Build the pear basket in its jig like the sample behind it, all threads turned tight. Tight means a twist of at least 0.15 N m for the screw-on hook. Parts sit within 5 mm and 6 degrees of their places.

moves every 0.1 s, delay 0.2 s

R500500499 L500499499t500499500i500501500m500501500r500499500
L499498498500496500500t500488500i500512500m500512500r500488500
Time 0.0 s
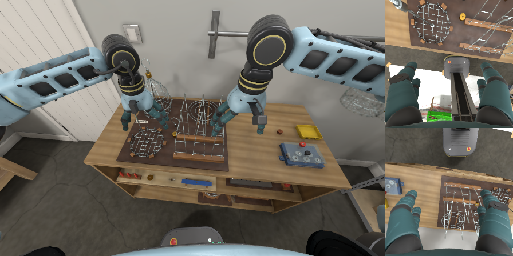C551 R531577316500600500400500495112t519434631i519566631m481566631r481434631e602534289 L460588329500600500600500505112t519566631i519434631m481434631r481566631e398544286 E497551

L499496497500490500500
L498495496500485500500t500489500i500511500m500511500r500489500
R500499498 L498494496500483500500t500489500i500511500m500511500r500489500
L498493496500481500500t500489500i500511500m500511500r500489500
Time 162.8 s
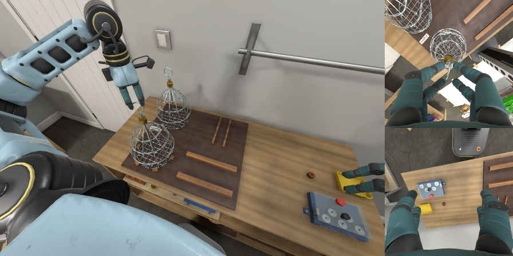C550 R600577270500600500413500549112t519434631i519566631m481566631r481434631e621541198 L451575343500600500562500421014t519515631i519485631m481485631r481515631e393548302 E530550

L499499499500432500500
L499499499500432500500
L499500498500432500500
L500500498500433500500
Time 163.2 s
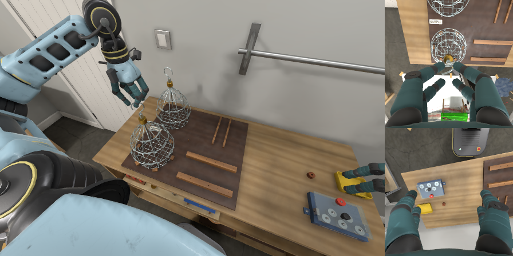C550 R600577270500600500413500549112t519434631i519566631m481566631r481434631e621541198 L451574344500600500600500498014t519515631i519485631m481485631r481515631e393548302 E530550

L500500498500433500500
L500499499500433500500
L500499499500433500500
L500500499500433500500
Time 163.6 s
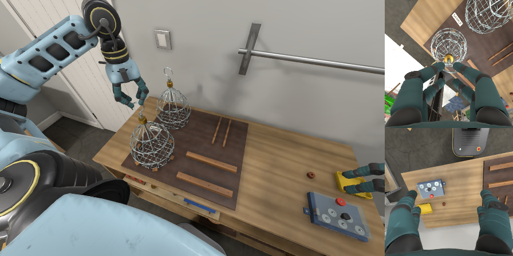C550 R600577270500600500413500549112t519434631i519566631m481566631r481434631e621541198 L451574343500600500572500569014t519515631i519485631m481485631r481515631e393548302 E530550

L500502499500433500500
L500503499500436500500
L500503499500454500500
hold
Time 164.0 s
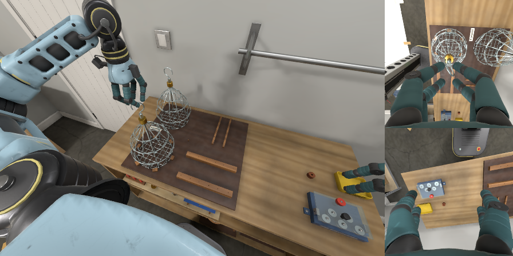C550 R600577270500600500413500549112t519434631i519566631m481566631r481434631e621541198 L451574343500600500512500599014t519515631i519485631m481485631r481515631e393548302 E530550

L500500499500492500500
hold
hold
hold
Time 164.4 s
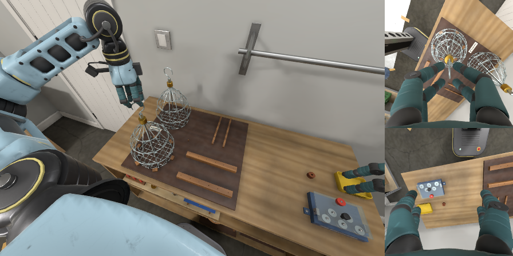C550 R600577270500600500413500549112t519434631i519566631m481566631r481434631e621541198 L451575344500600500482500598014t519515631i519485631m481485631r481515631e393548302 E530550

L499507499500504500500
L498513499500511500500
L498515499500531500500
L499511498500551500500
L500505498500567500500
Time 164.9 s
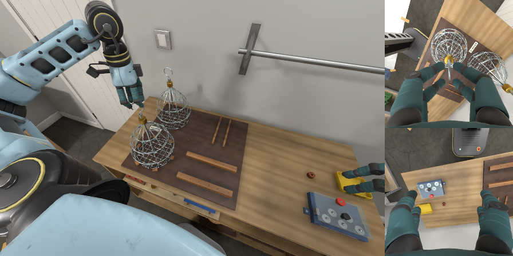C550 R600577270500600500413500549112t519434631i519566631m481566631r481434631e621541198 L451577344500600500489500599014t519515631i519485631m481485631r481515631e393548301 E530550

L500502498500573500500
L500500499500575500500
L499500498500575500500r500498500
L499500498500575500500
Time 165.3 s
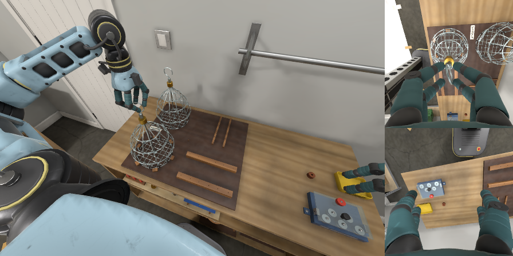C550 R600577270500600500413500549112t519434631i519566631m481566631r481434631e621541198 L451580344500600500559500581014t519515631i519485631m481485631r481516631e392548300 E530550

L499500498500575500500
L500500499500575500500r500497499
L500500499500576500500
L500500499500576499500r500497499
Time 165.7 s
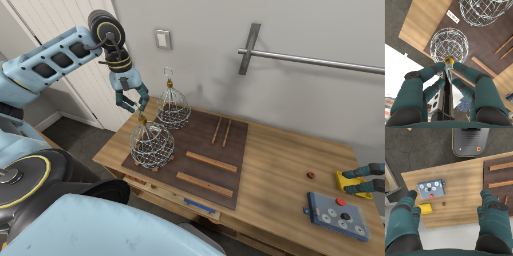C550 R600577270500600500413500549112t519434631i519566631m481566631r481434631e621541198 L451580343500600500600500506014t519515631i519485631m481485631r481516632e392548300 E530550

L499500499500575499500r500497499
L499500499500575500500
L499500499500575500500
L500500499500576500500
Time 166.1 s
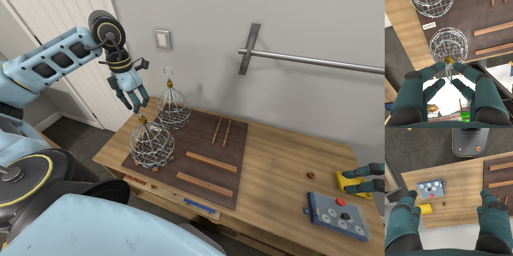C550 R600577270500600500413500549112t519434631i519566631m481566631r481434631e621541198 L451580344500600500560500420014t519515631i519485631m481485631r481515631e392548300 E530550

L500499499500568500500
L500490499500529500500
L500481499500484500500
L500480499500449500500i500501500
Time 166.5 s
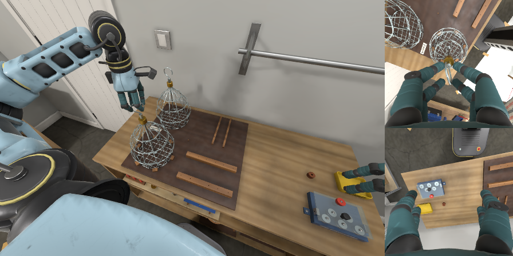C550 R600577270500600500413500549112t519434631i519566631m481566631r481434631e621541198 L451579344500600500490500401014t519515631i519484631m481485631r481514631e392548300 E530550

L499485499500436500500r500501500
L499493499500433500500
L500497498500432500500
L500499498500432500500
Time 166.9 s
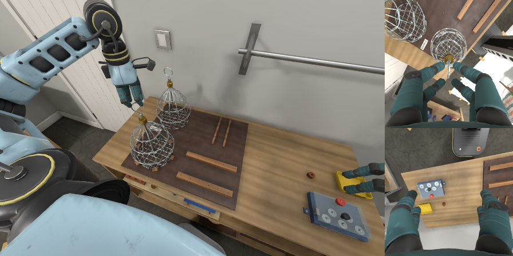C550 R600577270500600500413500549112t519434631i519566631m481566631r481434631e621541198 L451574344500600500551500414013t519515631i519485631m481485631r481514631e393547302 E530550

L500499498500432500500
L500499499500432500500
L500500499500432500500
L500500499500432500500
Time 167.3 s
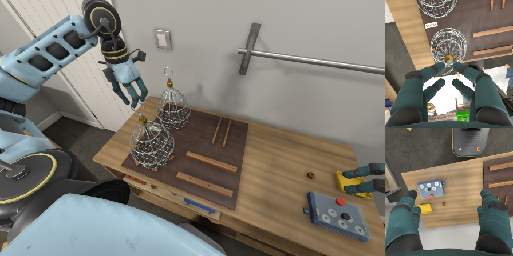C550 R600577270500600500413500549112t519434631i519566631m481566631r481434631e621541198 L451574343500600500594500467013t519515631i519485631m481485631r481514631e393547302 E530550

L500500499500432500500
L499499499500432500500
L499499499500432501500
L500499498500432501500
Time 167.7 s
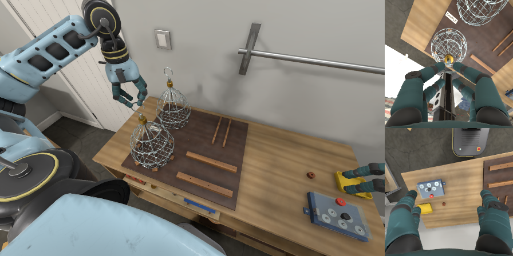C550 R600577270500600500413500549112t519434631i519566631m481566631r481434631e621541198 L451574344501600500590500544013t519515631i519485631m481485631r481514631e393547302 E530550

L500500498500432500500
L500502499500432500500
L500503499500436500500
L500503499500454500500
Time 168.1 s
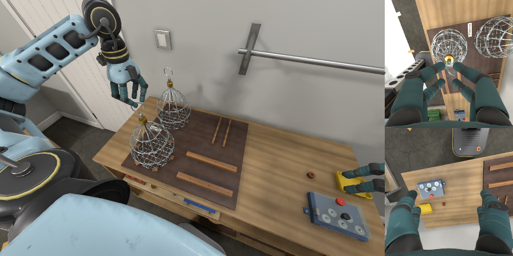C550 R600577270500600500413500549112t519434631i519566631m481566631r481434631e621541198 L451574343500600500522500597013t519515631i519485631m481485631r481514631e393547301 E530550

L500501499500475500500
hold
hold
hold
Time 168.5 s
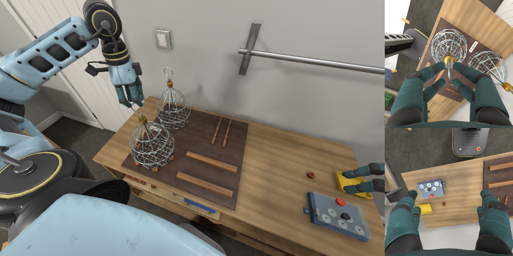C550 R600577270500600500413500549112t519434631i519566631m481566631r481434631e621541198 L451575344500600500482500598013t519515631i519485631m481485631r481514631e393547301 E530550

L500507498500503500500
L500514498500510500500
L499516498500530500500
L499511499500551500500
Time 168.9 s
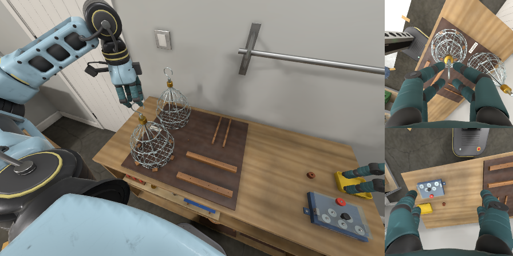C550 R600577270500600500413500549112t519434631i519566631m481566631r481434631e621541198 L451576344500600500483500599013t519515631i519485631m481485631r481514631e393547301 E530550

L499506499501567500500
L500502499501574500500
L500501498500575500500r500499500
L500500498500576500500
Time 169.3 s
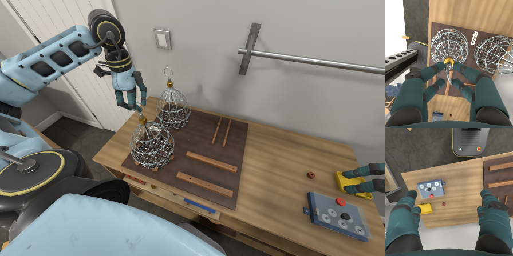C550 R600577270500600500413500549112t519434631i519566631m481566631r481434631e621541198 L451580344500600500539500592013t519515631i519485631m481485631r481515631e392547299 E530550

L500500498500576500500
L500500499500576500500
L499500499500575500500r500498500
L499500499500575500500
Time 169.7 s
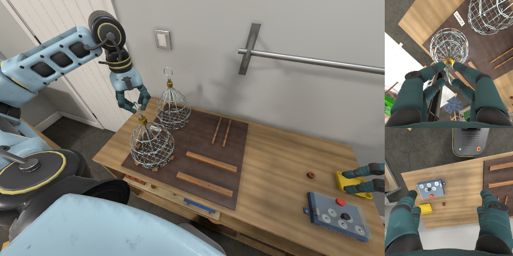C550 R600577269500600500413500549112t519434631i519566631m481566631r481434631e621541198 L451580343500600500596500528013t519515631i519485631m481485631r481516631e392547300 E530550

L499500498500575500500
L499500498500576500500
L499500499500576500500r500497500
L500500499500576500500
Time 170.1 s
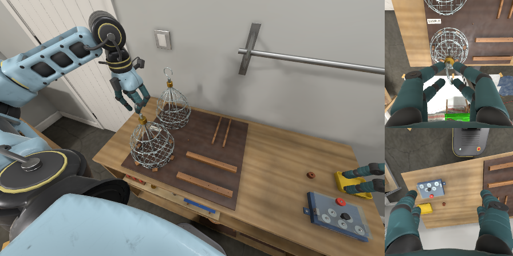C550 R600577270500600500413500549112t519434631i519566631m481566631r481434631e621541198 L451580343500600500583500444013t519515631i519485631m481485631r481516631e392547299 E530550

L500500499500575500500
L500498499500568500500r500498499
L500489499500529500500
L500481499500484499500
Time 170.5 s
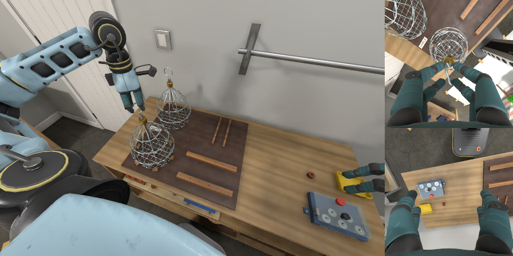C550 R600577270500600500413500549112t519434631i519566631m481566631r481434631e621541198 L451580343500600500500500400014t519515631i519485631m481485631r481514632e392546299 E530550

L500480499500450499500
L500486499500436500500r500501500
L499493499500433500500
L499497499500432500500
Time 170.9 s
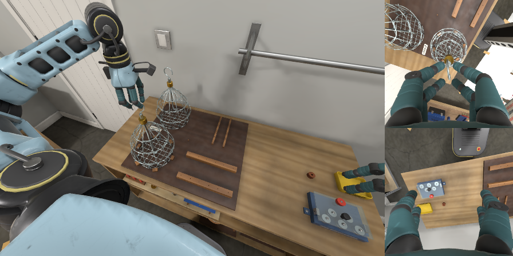C550 R600577270500600500413500549112t519434631i519566631m481566631r481434631e621541198 L451575344500600500533500406014t519515631i519485631m481485631r481513631e393547301 E530550

L500499499500432500500
L500499498500432500500
L500500498500432500500
L500499498500432500500
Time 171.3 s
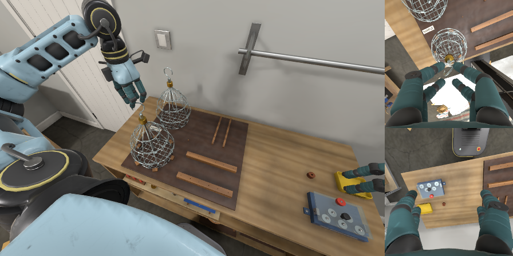C550 R600577270500600500413500549112t519434631i519566631m481566631r481434631e621541198 L451574344500600500586500448014t519515631i519485631m481485631r481514631e393547301 E530550

L500500499500432500500
L500499499500432500500
L500500499500432500500
L500499499500432500500
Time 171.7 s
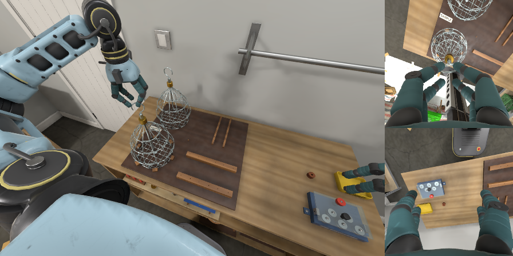C550 R600577270500600500413500549112t519434631i519566631m481566631r481434631e621541198 L451574344500600500597500525014t519515631i519485631m481485631r481514631e393547301 E530550

L499500499500432500500
L499500499500432500500
L499502498500432500500
L500503498500435500500
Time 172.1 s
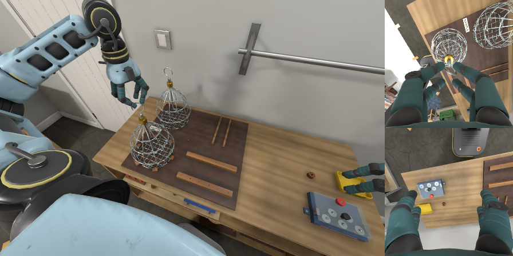C550 R600577270500600500413500549112t519434631i519566631m481566631r481434631e621541198 L451574344500600500542500591014t519515631i519485631m481485631r481514631e393546301 E530550

L500502499500454500500
L500501499500475500500
hold
hold
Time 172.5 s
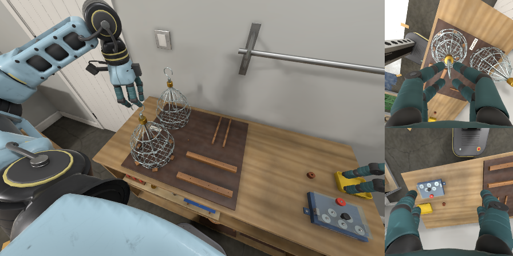C550 R600577270500600500413500549112t519434631i519566631m481566631r481434631e621541198 L451575344500600500486500599014t519515631i519485631m481485631r481514631e393546301 E530550

hold
L500507499500504500500
L500513499500511501500
L499515499500531501500
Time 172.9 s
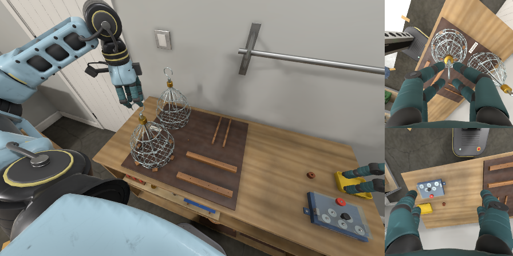C550 R600577270500600500413500549112t519434631i519566631m481566631r481434631e621541198 L451575344500600500483500598014t519515631i519485631m481485631r481514631e393546301 E530550

L499511499500552500500
L500506499500567500500
L500502499500573500500
L500500498500575500500
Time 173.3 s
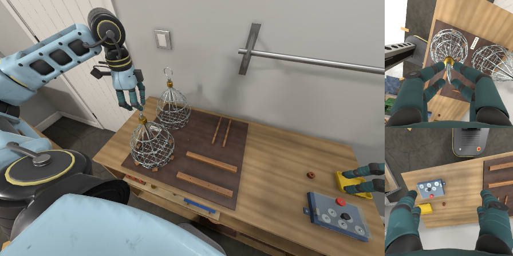C550 R600577270500600500413500549112t519434631i519566631m481566631r481434631e621541198 L451580344500600500521500598014t519515631i519485631m481485631r481515631e392546299 E530550

L500500498500575500500
L500500498500575500500
L499500499500575500500
L499500499500575500500
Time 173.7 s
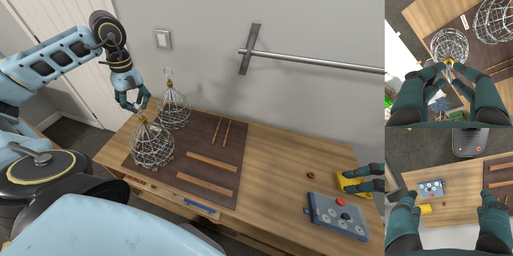C550 R600577270500600500413500549112t519434631i519566631m481566631r481434631e621541198 L451580344499600500588501548014t519515631i519485631m481485631r481516631e392546299 E530550

L499500499500575500500
L499500499500575500500
L499500499500575500500r500498499
L499500499499575500500
